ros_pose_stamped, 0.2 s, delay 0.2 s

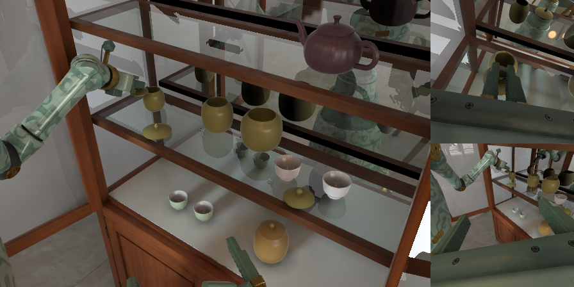R 433 -86 252, -18 97 -16, 96 21 17, 110. L 331 718 106, 52 68 -52, 79 -61 -1, 11. Camera 440 -393 632, 8 82 -56, 99 -12 -2
right_pose: {position: {x: 0.4330, y: -0.0860, z: 0.2516}, orientation: {x: -0.436, y: -0.626, z: -0.455, w: 0.460}}
right_gripper: {position: 0.1100}
left_pose: {position: {x: 0.3306, y: 0.7177, z: 0.1058}, orientation: {x: -0.782, y: -0.384, z: -0.439, w: 0.219}}
left_gripper: {position: 0.0115}

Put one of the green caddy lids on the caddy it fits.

right_pose: {position: {x: 0.4329, y: -0.0863, z: 0.2516}, orientation: {x: -0.436, y: -0.626, z: -0.455, w: 0.460}}
left_pose: {position: {x: 0.3411, y: 0.7269, z: 0.1055}, orientation: {x: -0.781, y: -0.385, z: -0.439, w: 0.220}}
left_gripper: {position: 0.0000}
